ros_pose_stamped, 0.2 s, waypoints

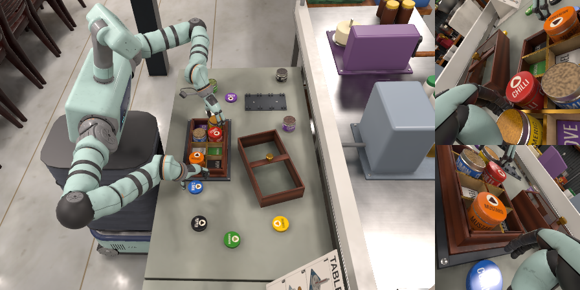R 404 -252 845, 0 0 -100, 82 58 0, 72, tips 13 -3 104, 20 82 106, 5 82 105. L 467 23 866, 2 1 -100, -71 70 -1, 44, tips 12 -11 104, 20 -67 105, 5 -68 105. Base. Camera 565 -943 1873, -6 64 -77, 100 4 -5
right_pose: {position: {x: 0.4038, y: -0.2524, z: 0.8446}, orientation: {x: 0.459, y: 0.888, z: 0.003, w: 0.000}}
right_gripper: {position: 0.0723}
right_thumb: {thumb_x: 0.0126, thumb_y: -0.0030, thumb_z: 0.1042}
right_index: {index_x: 0.0202, index_y: 0.0819, index_z: 0.1055}
right_middle: {middle_x: 0.0050, middle_y: 0.0820, middle_z: 0.1049}
left_pose: {position: {x: 0.4667, y: 0.0232, z: 0.8657}, orientation: {x: -0.385, y: 0.923, z: 0.002, w: 0.012}}
left_gripper: {position: 0.0438}
left_thumb: {thumb_x: 0.0117, thumb_y: -0.0110, thumb_z: 0.1044}
left_index: {index_x: 0.0203, index_y: -0.0666, index_z: 0.1052}
left_middle: {middle_x: 0.0051, middle_y: -0.0681, middle_z: 0.1048}
base: {forward: 0.0000, left: 0.0000, turn_left: 0.000}

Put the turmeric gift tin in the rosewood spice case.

right_pose: {position: {x: 0.4037, y: -0.2524, z: 0.8447}, orientation: {x: 0.459, y: 0.889, z: 0.002, w: 0.000}}
right_gripper: {position: 0.0727}
right_index: {index_x: 0.0202, index_y: 0.0822, index_z: 0.1053}
right_middle: {middle_x: 0.0050, middle_y: 0.0818, middle_z: 0.1049}
left_pose: {position: {x: 0.4663, y: 0.0241, z: 0.8572}, orientation: {x: -0.385, y: 0.923, z: 0.001, w: 0.013}}
left_gripper: {position: 0.0290}
left_thumb: {thumb_x: 0.0147, thumb_y: -0.0471, thumb_z: 0.0926}
left_index: {index_x: 0.0181, index_y: -0.0473, index_z: 0.1012}
left_middle: {middle_x: 0.0043, middle_y: -0.0496, middle_z: 0.0996}
